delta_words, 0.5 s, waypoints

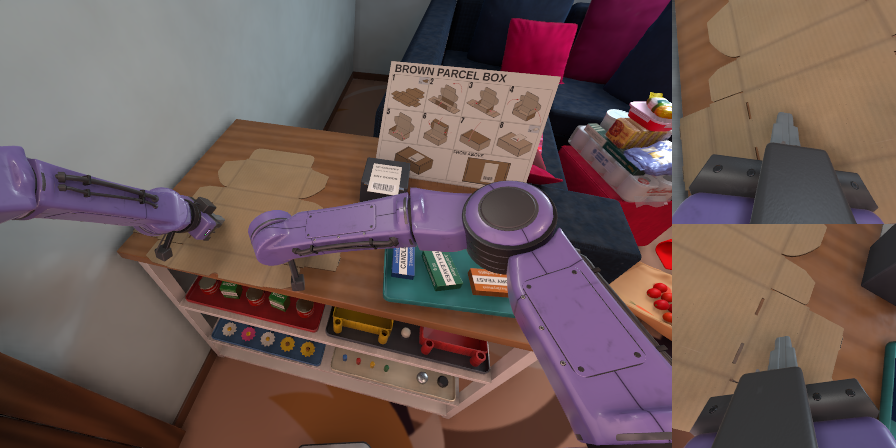R -81 554 447, 9 78 62, 90 -33 28, 0. L -295 555 504, 11 79 61, 75 33 -57, 0. Base. Head -2 48. Camera 1381, 0 75 67, 100 0 0

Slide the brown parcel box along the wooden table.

R down 11 near 1 tipaway 0 L down 10 near 1 tipright 1 B500500500 E499500
